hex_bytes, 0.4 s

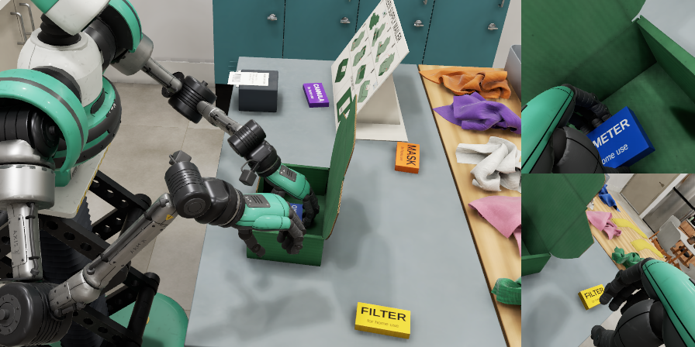R 32 695 740, 18 98 9, 88 -20 43, 26, tips 15 27 124, 21 67 125, 5 68 125, -12 68 122, -27 70 109. L 86 900 1034, -1 100 -1, -99 -1 14, 52, tips 15 -11 124, 21 -78 125, 4 -77 126, -13 -77 121, -28 -75 109. Base. Camera 1719, 1 60 80, 100 -2 0

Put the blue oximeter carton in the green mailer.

800800800800800800BC580080080080080080080080080080080080080080080080080080080080080062380285C8018017B08047FE7A58037FF7AF8018007B4800800800800
